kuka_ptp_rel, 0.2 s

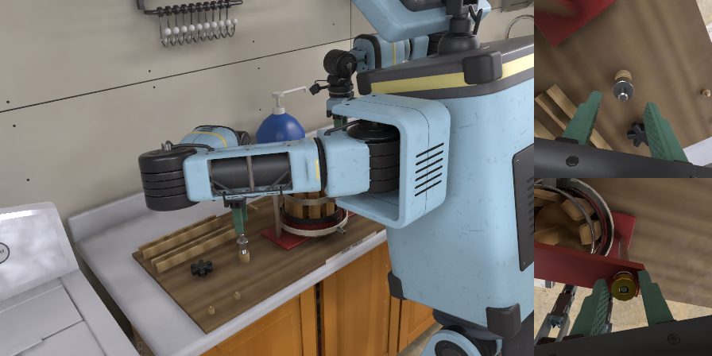R joints 116 30 -98 105 -78 86 -131, 426 -104 249, -1 0 -100, 43 -90 0, 34. L joints 100 56 -100 113 -96 79 -77, 419 270 126, 1 0 -100, -70 71 -1, 48. Torso joints 498. Base. Camera -395 777 679, 73 -54 -42, -62 -78 -8

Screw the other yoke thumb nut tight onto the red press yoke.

R: PTP_REL {A1 -0.10, A2 0.12, A3 0.12, A4 -0.12, A5 0.14, A6 0.04, A7 -0.87}
